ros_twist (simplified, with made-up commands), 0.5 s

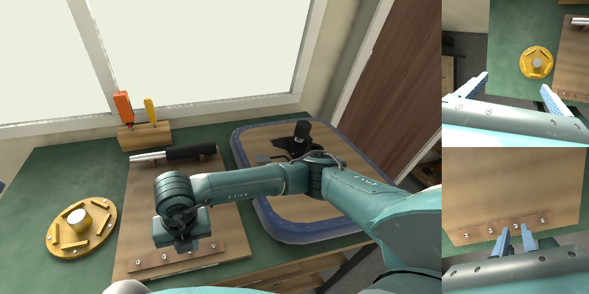R 330 -42 53, 1 -1 -100, -17 -99 1, 24. L 474 291 278, 29 8 -95, -29 -94 -17, 110. Base. Head -23 42. Camera 107 -33 552, 69 -29 -66, -39 -92 0

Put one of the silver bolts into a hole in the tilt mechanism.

right_twist: {linear: {x: -0.001, y: -0.001, z: -0.033}, angular: {x: 0.00, y: 0.00, z: 0.00}}
right_gripper: {position: 0.024}
left_twist: {linear: {x: 0.000, y: 0.000, z: 0.000}, angular: {x: 0.00, y: 0.00, z: 0.00}}
left_gripper: {position: 0.110}
cmd_vel: {linear: {x: 0.000, y: 0.000}, angular: {z: 0.000}}
head: {pan: 0.00, tilt: 0.00}
